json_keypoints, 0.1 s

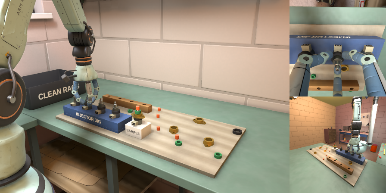R 306 272 81, 0 0 -100, 22 98 0, 23, tips 0 -21 146, 17 9 145, -17 9 144. Base. Camera -40 -561 398, 57 76 -33, 79 -61 -2
{"arm": {"points": [305.5, 271.5, 200.6, 301.0, 250.5, 80.6, 310.4, 292.5, 80.6], "thumb": [0.0, -20.5, 145.7], "index": [16.8, 9.3, 144.9], "middle": [-16.6, 9.1, 143.7]}, "base": [0.0, 0.0, 0.000]}

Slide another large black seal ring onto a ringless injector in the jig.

{"arm": {"points": [305.9, 271.8, 198.6, 302.7, 258.2, 78.6, 308.6, 284.7, 78.6], "thumb": [0.0, -2.6, 137.5], "index": [-5.5, -3.3, 132.3], "middle": [3.0, -1.6, 133.5]}, "base": [-0.1, 0.0, 0.000]}
